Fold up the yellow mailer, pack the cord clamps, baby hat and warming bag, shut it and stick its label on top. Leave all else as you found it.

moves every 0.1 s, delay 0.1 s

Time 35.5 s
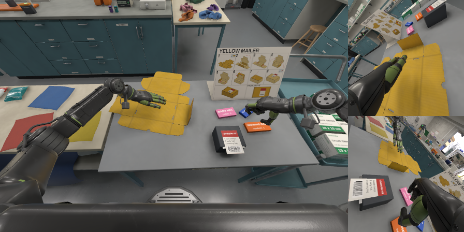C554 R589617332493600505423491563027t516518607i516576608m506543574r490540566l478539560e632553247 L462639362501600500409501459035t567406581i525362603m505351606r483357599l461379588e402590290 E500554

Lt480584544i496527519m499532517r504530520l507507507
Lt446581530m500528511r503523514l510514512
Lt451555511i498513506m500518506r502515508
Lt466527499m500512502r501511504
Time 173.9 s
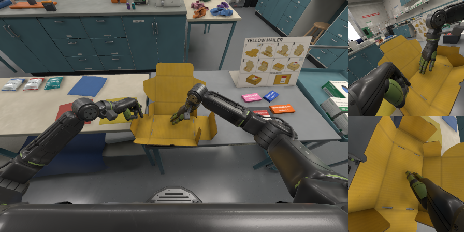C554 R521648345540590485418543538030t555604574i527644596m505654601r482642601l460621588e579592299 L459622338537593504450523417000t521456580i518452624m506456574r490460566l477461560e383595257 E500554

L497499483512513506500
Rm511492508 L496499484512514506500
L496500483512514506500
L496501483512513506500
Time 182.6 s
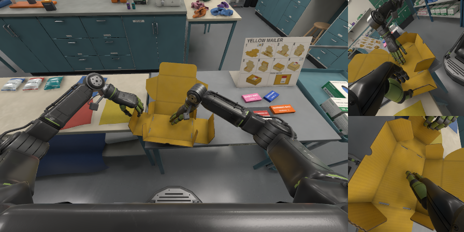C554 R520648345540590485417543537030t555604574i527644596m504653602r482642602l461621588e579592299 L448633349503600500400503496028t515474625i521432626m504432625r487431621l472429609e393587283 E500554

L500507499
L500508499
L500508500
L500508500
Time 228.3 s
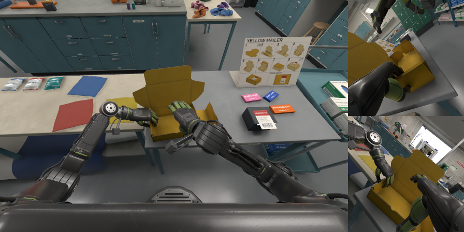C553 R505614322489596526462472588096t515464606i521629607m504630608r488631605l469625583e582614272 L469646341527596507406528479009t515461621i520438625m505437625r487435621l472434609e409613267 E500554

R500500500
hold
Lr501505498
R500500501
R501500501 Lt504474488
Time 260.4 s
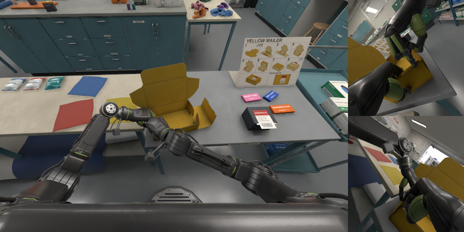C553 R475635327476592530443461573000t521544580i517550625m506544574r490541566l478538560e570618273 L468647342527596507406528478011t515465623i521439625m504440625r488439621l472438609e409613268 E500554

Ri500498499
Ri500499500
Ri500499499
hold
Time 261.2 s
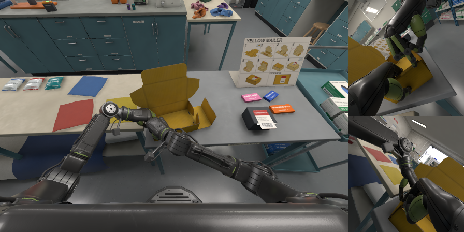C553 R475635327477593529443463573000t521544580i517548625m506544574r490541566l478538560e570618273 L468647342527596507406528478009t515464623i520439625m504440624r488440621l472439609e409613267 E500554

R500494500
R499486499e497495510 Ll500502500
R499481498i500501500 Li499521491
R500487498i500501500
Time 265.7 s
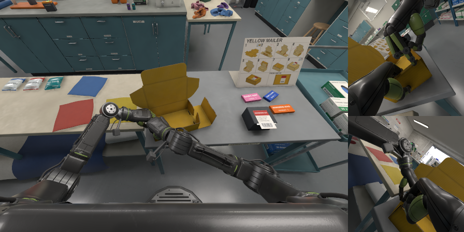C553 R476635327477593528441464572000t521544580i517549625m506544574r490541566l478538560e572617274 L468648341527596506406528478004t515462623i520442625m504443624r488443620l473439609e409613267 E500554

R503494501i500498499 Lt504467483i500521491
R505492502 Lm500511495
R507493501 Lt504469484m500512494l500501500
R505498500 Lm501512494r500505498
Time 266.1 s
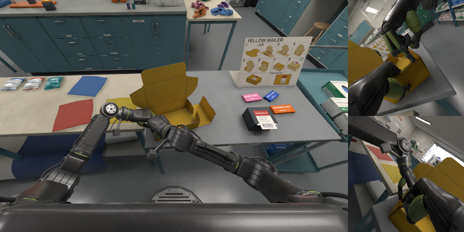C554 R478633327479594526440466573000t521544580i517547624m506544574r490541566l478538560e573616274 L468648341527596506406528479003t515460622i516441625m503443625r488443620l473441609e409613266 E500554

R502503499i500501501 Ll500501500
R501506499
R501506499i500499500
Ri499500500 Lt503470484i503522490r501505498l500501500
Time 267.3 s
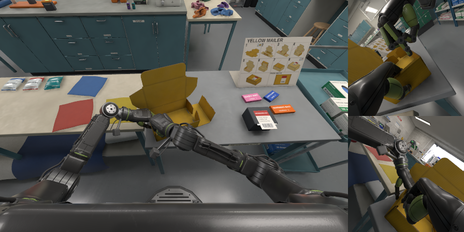C554 R483627325479594526441466573000t521544580i518547624m506544574r490541566l478538560e577614276 L469648341527596506406527478003t517460623i521441625m504443625r488444619l472443609e410613266 E500554

R546478484 L499499499501502500500t496486495r500502499
R548479485498500499500 L498499500501505500500t496487495i499514495m500506497
R548483490498497499500 L497499501500508500500i499513495
R547487498499493498500 L496500502500510499500t495487495
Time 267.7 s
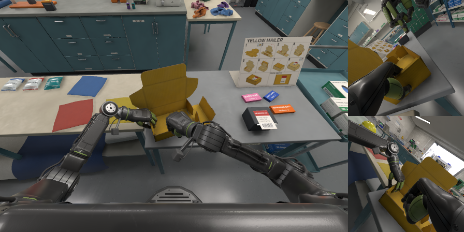C554 R502618320480595524439469573000t521544580i518547624m506544574r490541566l478538560e596607272 L467648341527596504405527484004t517461623i522441625m504443624r488444619l472443609e409612268 E500554

R545493507499489498500 L496500502500511499500
R543498514499485499500 L496499501501511500500t495488495
R542500519499483499500 L497499501501511500500i499512495m501505497
R541500521499482499500 L498500501500511500500
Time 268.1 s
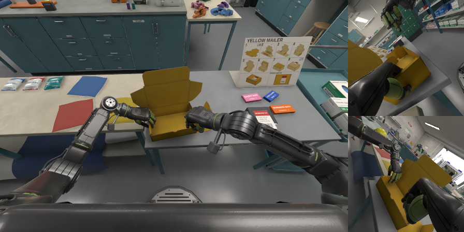C554 R521617325478596518424471559000t521544580i518547624m506544574r490541566l478538560e616587268 L466648342528596500404528500004t516462623i521441625m504443624r488444619l472443609e410609274 E500554

R540501521499483499500 L498500502500511500500
R540501521500484499500 L498499501500510500500
R540501520500483499500 L498499500501506500500
R540500520500482499500
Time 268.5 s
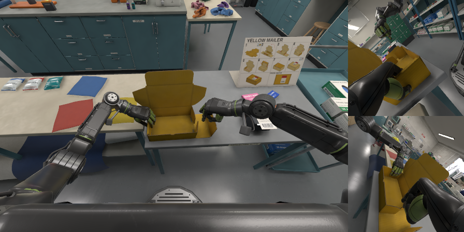C554 R538618334476596511412473538000t521544580i518547624m506544574r490541566l478538560e623575267 L465648342527596496405527512004t516461623i521441625m505443624r488445619l472443609e412607279 E500554

R539500519500481499500 L500499499500501499500
R536500518500481499500
R523499511500488499500
R508499503500495500500
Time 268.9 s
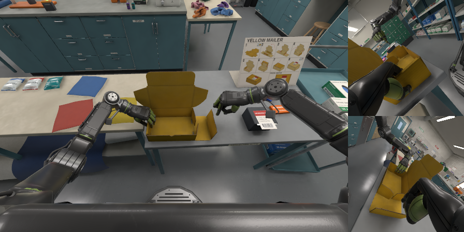C554 R553618341474597504405474516000t521544580i518547624m506544574r490541566l478538560e620576271 L465648342528596496405528513004t516461623i521441625m505443624r488444619l472443609e412607279 E500554

hold
hold
hold
hold
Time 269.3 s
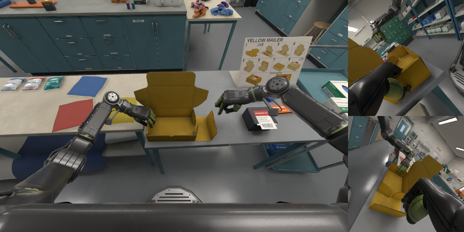C554 R553618341474596504405474515000t521544580i518547624m506544574r490541566l478538560e620576271 L465648342528596496405528513004t516461623i521441625m505443624r488444619l472443609e412607279 E500554

R498499499 L499499500
L498500499
hold
hold
hold
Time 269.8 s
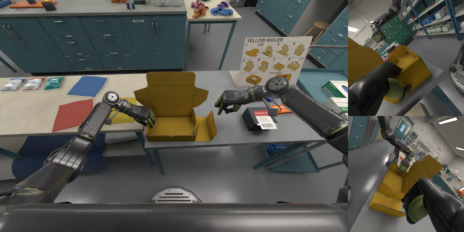C554 R553618341474596504405474515000t521544580i518547624m506544574r490541566l478538560e620576271 L465648342528596496405528513005t516462623i521440625m504442625r488443619l472443609e412607279 E500554

Lt498493498i499507498m500503499r500501499
L499499499t500499500i500501500m500501500r500501500
Lt500502500i500498500m500498500r500498500l500498500
Lt500504500i500496500m500496500r500496500l500497500
Lt499507500i500494499m500493499r500494500l501492500
Lt499508501i500494500m500494500r500493501l500492500
Li500497500r500495502l500492500
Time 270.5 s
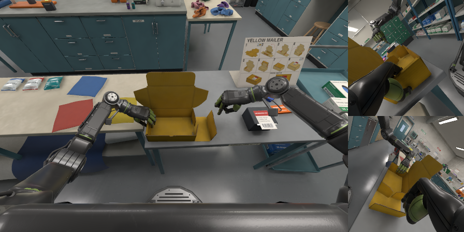C554 R553618341474596504405474515000t521544580i518547624m506544574r490541566l478538560e620576271 L465648342528596496405528513018t516469623i521434625m504436624r488437620l473436609e412607279 E500554

Lm500498501r500496502
L500497499500499501500t500508501i500495501m500493501r500492501l500492500
L500495499i500495500
L499485499501497503500
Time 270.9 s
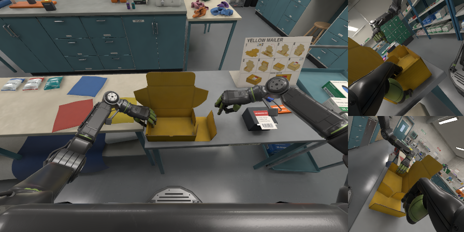C554 R553618341474596504405474515000t521544580i518547624m506544574r490541566l478538560e620576271 L465647342527596496405527512032t515476625i521430626m504429625r488429622l473427609e412607279 E500554

L499468499501493507500t500502500i500498500
L501458498501490508500
R499498498 L508459497500489506500
L516468496500488502500
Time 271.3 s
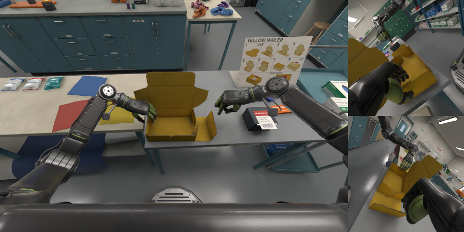C554 R553618341474596504405474515000t521544580i518547624m506544574r490541566l478538560e620576271 L466632342518598500402518500035t515478625i521427626m504428625r488427622l473426609e407605278 E500554

R499499499 L525481496500488498500
L531490496501488495500
L534493495501488493500
L534493495501488493500
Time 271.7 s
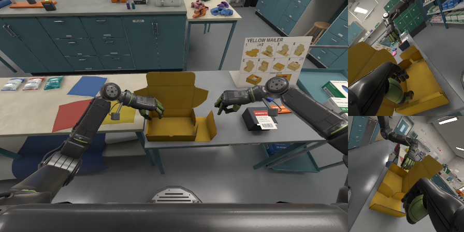C554 R553618341474596504405474515000t521544580i518547624m506544574r490541566l478538560e620576271 L479626341523597505404523483035t515478625i521427626m504428625r488427622l473426609e410608276 E500554

L534494495501487493500
L527495496501490494500
L513497497501495496500
hold
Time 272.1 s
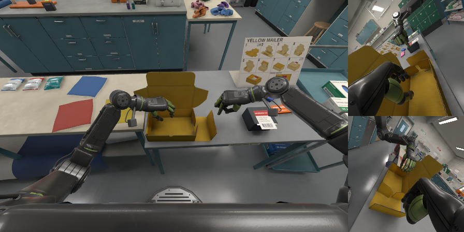C554 R553618341474596504405474515000t521544580i518547624m506544574r490541566l478538560e620576271 L490624340529595509410531470035t515478625i521427626m504428625r488427622l473426609e415613273 E500554

hold
hold
L499499499
Rt500500501i499503501
Rt499499516i498516504m500500510r500499504
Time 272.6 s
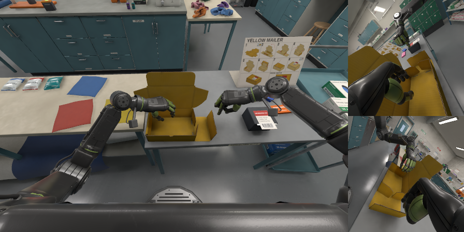C554 R553618341474596504405474515000t521544580i518547624m506544574r490541566l478538560e620576271 L490624340530595510410531470035t515478625i521427626m504428625r488427622l473426609e415613272 E500554

Rt497484537i499534504m499512532r499499521l501498512
Rt495456540i502543501m498533545r498523548l499508537
Rt496450525i503538497m499554536r497558549l494539547
Rt497461506i503523497m499545517r499559530l493561529
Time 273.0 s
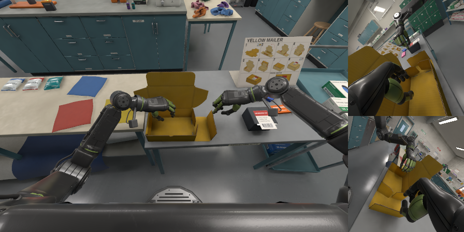C554 R553618341474596504405474515043t517516623i518584629m504565616r489550606l477539588e620576271 L490624340530595510410531470035t515478625i521427626m504428625r488427622l473426609e415613273 E500554

Ri503517496m500527503r500540506l496550506
Rt499493498m500513500r500517498l500526494
Rm500507500r500508499l501512495
Rl500507496
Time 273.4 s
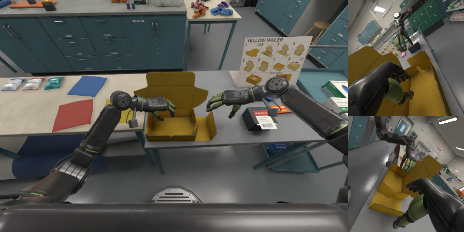C554 R553618341474596504405474515096t515489623i521605624m504604625r488604622l472599605e620576271 L490624340530595510410531470035t515478625i521427626m504428625r488427622l473426609e415613273 E500554

Lt506498500i500495500m500498500
Lt531483497i501481500m499486503r499493501l500498500
Rl500499501 Lt549462484i503451489m499460502r499481502l496488499
Lt544445467i505443477m500433485r496449492l492474493
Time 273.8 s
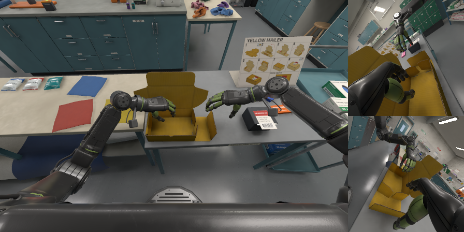C554 R553618341474596504405474515096t515488623i521606624m504606625r488607622l472604602e620576271 L490624340530595510410531470038t536469624i522413626m504418628r487423622l472424609e415613273 E500554

Rl500499501 Lt515439456i504458477m501442478r496439477l490465486
Rl500501500 Lt490452464m501469482r497459480l493469482
Lt490478482i501491491m500489491
Lt495495497i499499499m500496496r499494494
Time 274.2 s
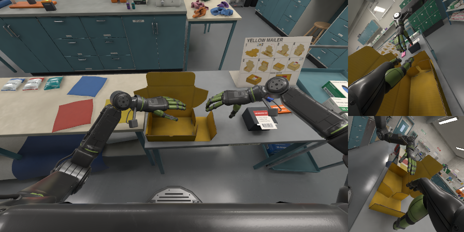C554 R553618341474596504405474515096t515488623i521606624m504606625r488607622l472603603e620576271 L490624340530595510410531470028t563401576i526362602m504353609r483362604l462385593e415613273 E500554

Lt500510508i493523518m499522513r500507505l499498498
Lt492523514i490557529m499575514r502547518l502523513
Lt480535511i493580520m501598478r506589499l510564508
Lt468542499i498566505m503571455r507584460l515575478
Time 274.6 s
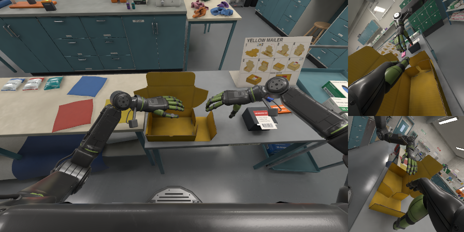C554 R553618341474596504405474515096t515488623i521606624m504606625r488607622l472603603e620576271 L490624340530595510410531470000t555415588i517399625m503407625r484393619l463396600e415613273 E500554

Lt471534492m502528461r504547447l512550460
Lt482519493r502511466
Lt493508496m500502493l503502488
Lt497502498i500503499m500500494l501501494
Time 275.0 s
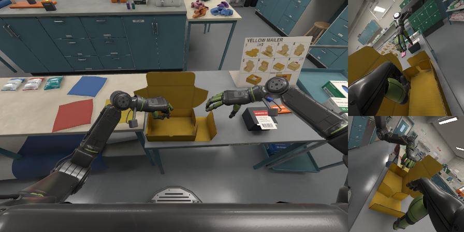C554 R553618341474596504405474515096t515488623i521606624m504606625r488607622l472603603e620576271 L490624340530595510410531470000t524453582i517450625m506456579r490460567l478461565e415613273 E500554

Lt498503499m500500496l500500495
Lt498502499i500501500
hold
hold
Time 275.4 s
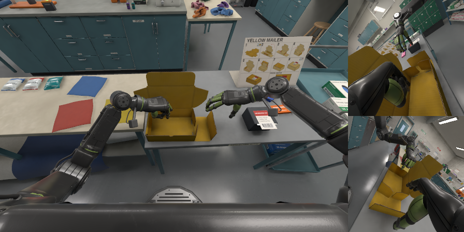C554 R553618341474596504405474515096t515488623i521606624m504606625r488607622l472603603e620576271 L490624340530595510410531470000t521456580i517452625m506456574r490460566l478462560e415613273 E500554

Rt500503501i500497501m500497500r500497500l500499501 L499519500
Rt500506502i500495501m500495500r500495500l500496502 L500538500
Rm500495500l500497502 L500547499
Rt500508501i500494500m500495500r500496500 L500544500
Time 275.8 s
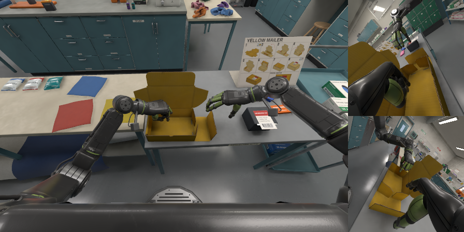C554 R553618341474596504405474515095t515492624i521601625m504602625r488602622l472600604e620576271 L490635340530595510410531470000t521456580i517452625m506457574r490460566l478462560e417616268 E500554

Rt500505500i500495500m500495500r500496500l500498501 L500539500
Rt500504500i500495500m500495500r500491500l500496502 L500532500
Rt500503500i500495500m500495500r500496500l500495502 L499522500
Rt500504500i500495500m500495500r500496500l500495502 L499513499
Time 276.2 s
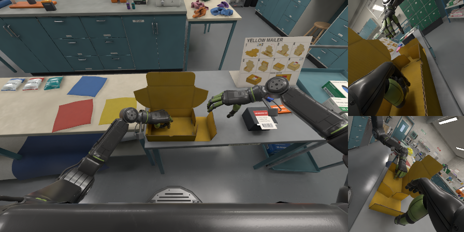C554 R553618341474596504405474515082t515499625i521595625m504596625r488595622l472596607e620576271 L490651340530595509410531470000t521456580i517452625m506457574r490460566l478462560e419618266 E500554

Rt500504500i500495500m500495500r499496500l500497501 L499508499
Rt500504500i500496500m500495500l500497501 L499507499
Rt500504500m500496500r500496500 L498508499
Rt500505500i500497500m500499500r500494500l500495501
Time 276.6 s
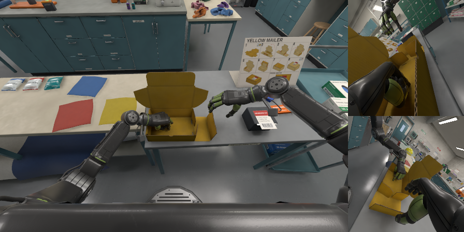C553 R553618341474596504405474515071t515503625i521589625m504590625r487591622l472591608e620577272 L490653341530595510410532471000t521456580i517453624m506457574r490460566l478462560e420618266 E500554

Rt500503500i500496500m500496500r500496500 L499508499
Rt500504500m500496500r500497500
Rt500506500i500496500m500498500
Rt500502500i500499500m500498500
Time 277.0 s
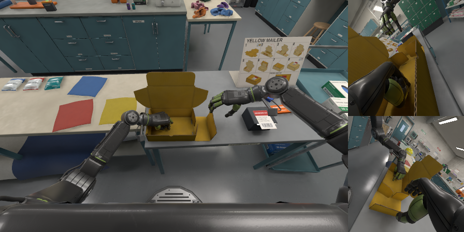C553 R553618341474596504405474515062t515508625i521585625m504586625r487586622l472587609e619577272 L490653341531595510410532471000t521456580i517453624m506457574r490460566l478462560e420618266 E500554

Rt500506500i500496500m500497500 Li500498501
Rt500499500i500501500m500499500
Rt500498500
hold
Li499498501
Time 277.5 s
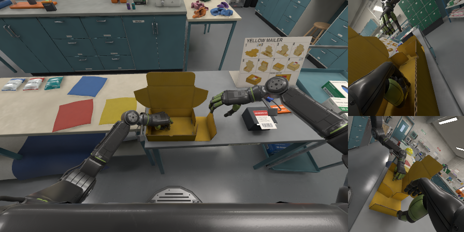C553 R553618341474596504405474515059t515510625i521584625m504584625r487585622l472587609e620577272 L490653341531595510410532471000t521456580i518453624m506457574r490460566l478462560e420618266 E500554

hold
R499505499t500511500i500488500m500488500r500488500l500488500
R499517498500501500500
R498524498t500511500i500488500m500488500r500488499l500489500
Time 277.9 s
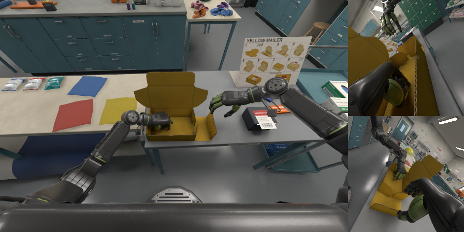C553 R553621341474596505405474516043t515517625i521575625m504575625r487576622l472577609e619578272 L491653341531595510410532471000t521456580i517453624m506457574r490460566l478462560e420618266 E500554

R498524498t500504500m500495500
R498522499t500503500i500496500m500496500r500496500l500496500 Li500499500
R497520500t500500499i500499500m500499500l500498500
R496518500t500505499i500497500m500498500 Li499498501
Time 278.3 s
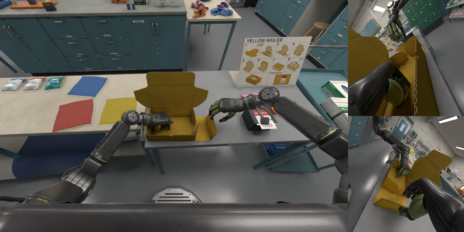C553 R552631340474596504405473516032t515522625i521569625m504569625r487570622l472571609e618582271 L491653341531595510410532471000t521456580i517452624m506457574r490460566l478462560e420618266 E500554

R496518500500501499500t500503500i500499500m500499500r500499500 Li499495502
R496518500t500504500i500498500 Li499496501
R496518500t500501500i500501500 Li499498501
R497515500t500502500i500498500m500499500r500499500l500499500e496505502
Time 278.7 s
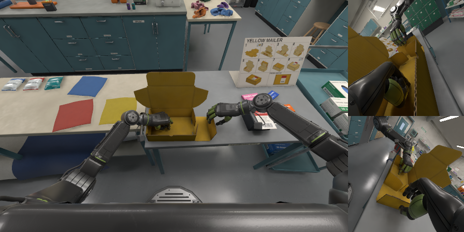C553 R551639340475597504405474517027t515526624i521567625m504568625r487569622l472571609e616586271 L491653341531595510410532471000t521456580i517453624m506457574r490460566l478462560e420618266 E500554

R497512500t500501500i501500500e497503502
R498507500t500500501e498502501
Rt500499500i500501500e499501500
hold
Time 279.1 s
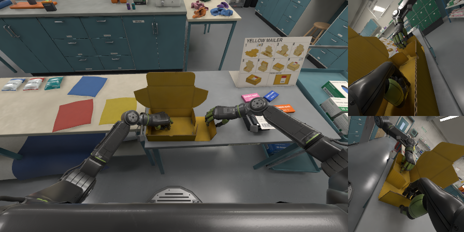C553 R550643340475597504405474517026t515526625i521567625m504567625r487568622l472570609e614587272 L491653341531595510410532471000t521456580i517453624m506457574r490460566l478462560e420618266 E500554

Rt500502500i499499500r500498500l500498500
Rt500507499i500497500m500499500 Li500499500
Rt500501500i500499500m499500500r500498500
Rt500504499i500497499m500498499 Li499500500
Rt500501500i500498500m500496500r500497500l501497500 Li499498501
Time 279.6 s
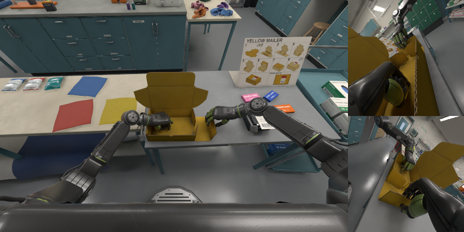C553 R550643340475597504405474517021t515530624i521565625m504567625r487566622l472568609e614587272 L491653341531595510410532471000t521456580i517452624m506457574r490460566l478462560e420618266 E500554

Rt500503500i500498500m500499500 Li500499501
Rt500500501m500498500 Li499498501
Rt500502500i500498500
Rt500501500i500498500m500496500r500498500l500498500 Li499497501
Rt500503499m500499500
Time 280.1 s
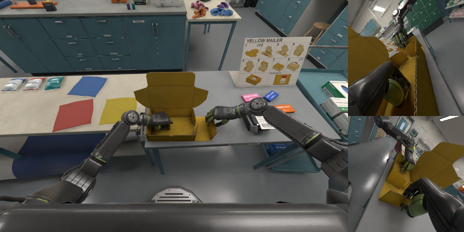C553 R550643340475597504405474517015t515532624i521562625m504563625r487563622l473565609e615587272 L491654341531595510410532471000t521456580i517453624m506457574r490460566l478462560e420618266 E500554

Rt500502500i500497500m500496500r500496500l500496500
Rt500502500i500499500m500501500
Rt500506499i500497499m500499500
Rt501510497i500495498m500498499r500497500l500497500
